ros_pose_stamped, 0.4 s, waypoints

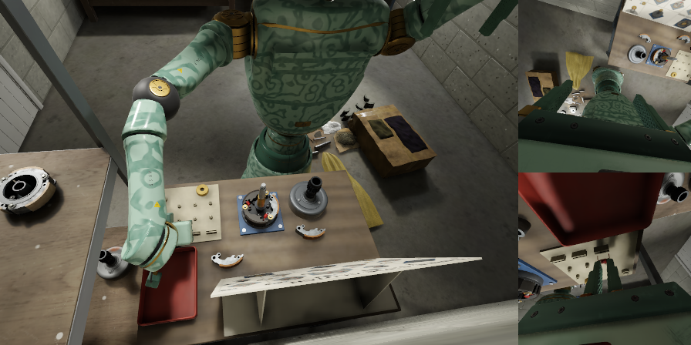R 520 -430 903, -48 -1 -88, 1 -100 1, 10. L 374 139 1322, 3 -1 -100, 0 -100 1, 110. Base. Camera 781 -286 1527, -55 12 -83, 14 99 6
right_pose: {position: {x: 0.5203, y: -0.4297, z: 0.9026}, orientation: {x: 0.969, y: 0.003, z: -0.245, w: 0.006}}
right_gripper: {position: 0.0100}
left_pose: {position: {x: 0.3736, y: 0.1387, z: 1.3217}, orientation: {x: 1.000, y: 0.002, z: 0.013, w: 0.004}}
left_gripper: {position: 0.1100}
base: {forward: 0.0000, left: 0.0000, turn_left: 0.000}

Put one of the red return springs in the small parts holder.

right_pose: {position: {x: 0.5236, y: -0.4294, z: 0.8942}, orientation: {x: 0.972, y: 0.003, z: -0.236, w: -0.004}}
right_gripper: {position: 0.0000}
